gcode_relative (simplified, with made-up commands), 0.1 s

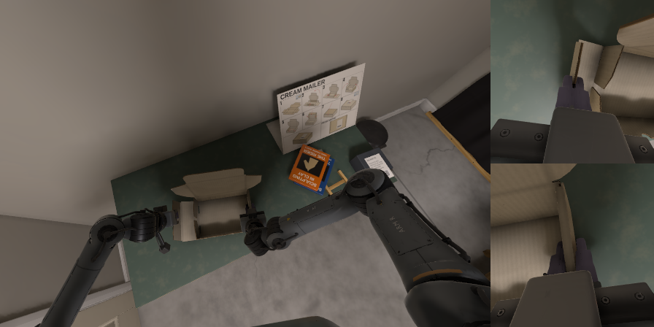R 354 -48 33, 65 0 -76, 2 -100 2, 13. L 355 249 100, 26 -12 -96, 2 -99 13, 3. Base. Head -8 68. Camera 216 -8 886, 37 -5 -93, -14 -99 0

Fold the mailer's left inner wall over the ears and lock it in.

T1 G91 G1 X0.0 Y0.0 Z0.0 A0.0 B0.0 C0.0 S0.0
T2 G91 G1 X0.4 Y-11.2 Z8.0 A-1.0 B-0.1 C0.0 S0.0
